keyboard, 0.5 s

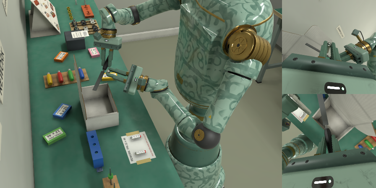R -131 741 1059, -8 95 -31, -97 0 25, 18. L -104 707 948, -95 -23 20, 29 -56 78, 13. Base. Camera 984, 2 65 76, 100 -3 0

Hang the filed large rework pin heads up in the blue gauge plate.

R> a2 s6 x18 L> d18 f15 s19 i32 e8 l7 x13
